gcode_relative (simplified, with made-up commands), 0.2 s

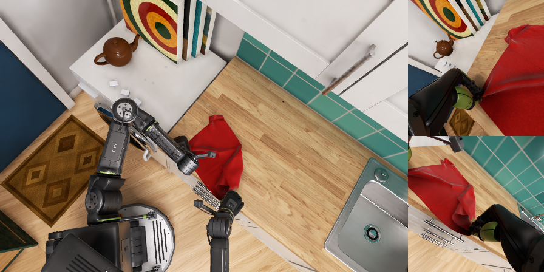R 485 166 993, 3 2 -100, 71 70 3, 0, tips 13 45 125, 24 49 125, 3 45 125, -10 43 56, -22 42 51. L 342 417 925, -1 2 -100, 14 -99 -2, 0, tips 15 -37 125, 25 -47 125, 7 -49 126, -10 -40 57, -21 -40 52. Camera 279 129 2083, 14 28 -95, 98 -14 10

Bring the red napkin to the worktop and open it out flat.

T1 G91 G1 X0.4 Y0.3 Z0.3 A0.0 B0.0 C0.0 S0.6
T2 G91 G1 X0.6 Y0.1 Z1.0 A0.0 B0.0 C0.0 S0.1
